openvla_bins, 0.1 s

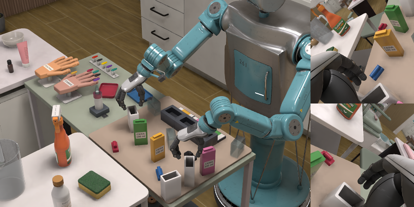R -89 5 2014, 4 82 57, -97 16 -18, 49, tips 15 15 124, 21 79 126, 4 79 125. L 113 171 1758, 3 82 58, 100 1 -7, 49, tips 15 -15 124, 21 -79 125, 4 -79 125. Base. Camera 1279, -3 -82 -57

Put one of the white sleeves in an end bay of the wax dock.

128 128 128 128 128 128 130 128 128 128 128 128 128 128 128 128 129 129 128 128 128 128 129 128 128 128 128 128 128 128 128 128 128 128 128
